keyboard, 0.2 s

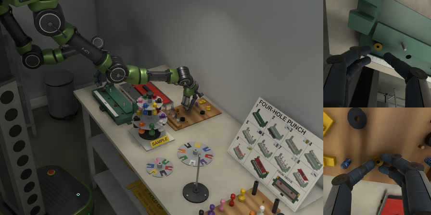R 177 1209 1689, 0 100 0, -67 1 -74, 7, tips 0 -12 145, 12 15 147, -12 9 145. L -302 1163 1812, -18 98 -7, 75 9 -66, 22, tips 0 20 145, 12 -20 147, -12 -18 146. Base. Camera 2038, 1 58 81, 100 -2 0

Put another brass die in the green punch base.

R> a1 r12 x7 L> x1
